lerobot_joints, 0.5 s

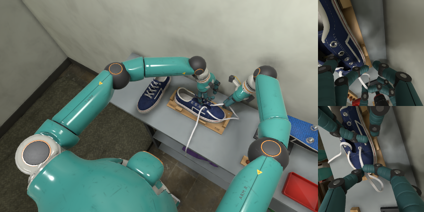R joints 89 29 -87 35 120 -82 36, 583 -120 885, -19 29 -94, 93 -26 -26, 14, tips 0 -17 146, 12 -8 134, -12 37 146. L joints 91 23 -85 55 -80 55 28, 602 -41 881, 18 -35 -92, 92 -26 28, 36, tips 0 12 145, 12 -70 148, -12 -12 146. Torso joints 485. Base. Camera 144 -131 1693, 31 31 -90, 54 -84 -10
{"right_j1.pos": 89.3, "right_j2.pos": 29.1, "right_j3.pos": -86.8, "right_j4.pos": 34.7, "right_j5.pos": 120.3, "right_j6.pos": -81.9, "right_j7.pos": 36.2, "right_grip.pos": 11, "right_thumb_x.pos": 0.0, "right_thumb_y.pos": -16.6, "right_thumb_z.pos": 145.8, "right_index_x.pos": 11.5, "right_index_y.pos": -7.7, "right_index_z.pos": 133.7, "right_middle_x.pos": -11.5, "right_middle_y.pos": 37.4, "right_middle_z.pos": 146.5, "left_j1.pos": 90.7, "left_j2.pos": 23.5, "left_j3.pos": -84.7, "left_j4.pos": 54.8, "left_j5.pos": -80.4, "left_j6.pos": 54.8, "left_j7.pos": 28.2, "left_grip.pos": 29, "left_thumb_x.pos": 0.0, "left_thumb_y.pos": 12.4, "left_thumb_z.pos": 145.3, "left_index_x.pos": 11.5, "left_index_y.pos": -70.3, "left_index_z.pos": 147.9, "left_middle_x.pos": -11.5, "left_middle_y.pos": -11.6, "left_middle_z.pos": 146.3, "t1.pos": 484.8, "forward.pos": 0.0, "left.pos": 0.0, "turn_left.pos": 0.0}

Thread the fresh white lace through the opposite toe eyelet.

{"right_j1.pos": 89.8, "right_j2.pos": 28.1, "right_j3.pos": -87.4, "right_j4.pos": 34.3, "right_j5.pos": 119.3, "right_j6.pos": -81.9, "right_j7.pos": 36.4, "right_grip.pos": 11, "right_thumb_x.pos": 0.0, "right_thumb_y.pos": -15.7, "right_thumb_z.pos": 145.6, "right_index_x.pos": 11.5, "right_index_y.pos": -8.4, "right_index_z.pos": 133.2, "right_middle_x.pos": -11.5, "right_middle_y.pos": 38.0, "right_middle_z.pos": 146.5, "left_j1.pos": 90.5, "left_j2.pos": 24.5, "left_j3.pos": -84.7, "left_j4.pos": 55.8, "left_j5.pos": -80.5, "left_j6.pos": 54.9, "left_j7.pos": 27.8, "left_grip.pos": 29, "left_thumb_x.pos": 0.0, "left_thumb_y.pos": 12.7, "left_thumb_z.pos": 145.8, "left_index_x.pos": 11.5, "left_index_y.pos": -71.8, "left_index_z.pos": 147.4, "left_middle_x.pos": -11.5, "left_middle_y.pos": -11.8, "left_middle_z.pos": 146.4, "t1.pos": 484.6, "forward.pos": 0.0, "left.pos": 0.0, "turn_left.pos": 0.0}
